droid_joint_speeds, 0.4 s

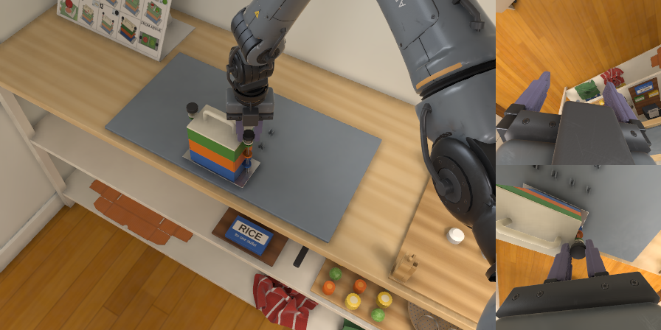R joints -5 117 -69 102 -14 15 22, 144 -675 1022, 0 0 -100, -96 29 0, 27. L joints 20 -6 -56 93 37 -113 21, 385 -75 1012, 0 0 -100, 0 -100 0, 94. Torso joints 597. Base. Camera 360 -93 1794, -20 -53 -82, -95 32 2

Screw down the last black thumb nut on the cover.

[0.48, -0.07, -0.21, 0.00, -0.31, -0.06, 2.07, 0.78, 0.00, 0.00, 0.00, 0.00, 0.00, 0.00, 0.00, 0.00, 0.000, 0.000, 0.000, 0.000]
